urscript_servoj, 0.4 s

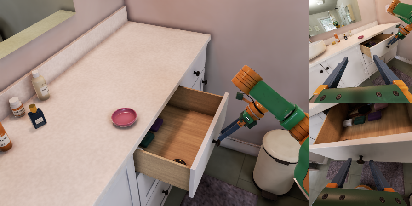R joints 129 39 97 137 102 89 -134, 208 -400 99, 68 -11 -72, -55 -74 -40, 56. L joints 27 31 22 134 -79 89 -22, 333 86 296, 40 -89 -21, -91 -36 -18, 80. Torso joints 649. Camera 623 288 918, -16 -75 -64, -97 24 -4
servoj([2.2554, 0.6721, 1.6941, 2.3889, 1.7814, 1.5477, -2.3303]) # right
rq_move(76) # right
servoj([0.4634, 0.5491, 0.3905, 2.3392, -1.3723, 1.5481, -0.3826]) # left
rq_move(0) # left
set_torso([0.649])

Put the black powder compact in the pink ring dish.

servoj([2.2724, 0.5692, 1.5287, 2.3757, 1.5976, 1.6440, -2.4831]) # right
servoj([0.4575, 0.5466, 0.3922, 2.3404, -1.3731, 1.5487, -0.3871]) # left
set_torso([0.650])
